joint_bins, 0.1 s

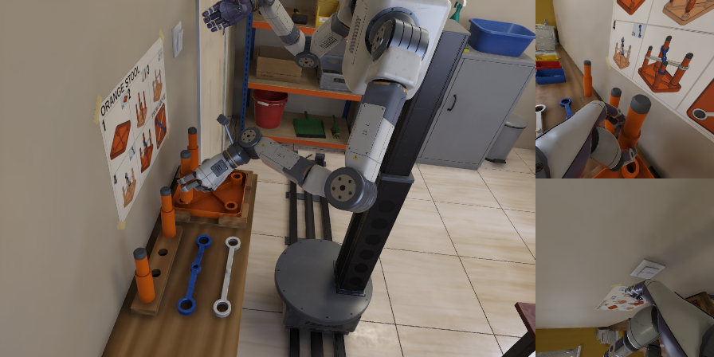R joints 26 32 -12 124 -105 56 -81, 506 -66 544, -3 99 14, 90 8 -43, 96, tips 15 -12 123, 21 106 124, 4 106 125, -13 107 122, -28 104 102. L joints 11 37 -44 104 -22 -70 143, 555 254 153, 69 -26 -68, -34 -94 1, 29, tips 15 -23 124, 24 -67 125, 6 -67 125, -10 -42 56, -22 -41 51. Torso joints 887. Base. Camera 347 1073 839, -2 -78 -62, -99 -5 10

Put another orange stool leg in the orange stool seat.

128 128 128 128 128 128 128 255 128 128 128 128 128 128 128 128 128 128 128 128 128 128 128 132 123 126 123 128 127 127 39 128 128 128 128 128 128 128 128 128 128 128 128 128 128 128 128 128 128 128
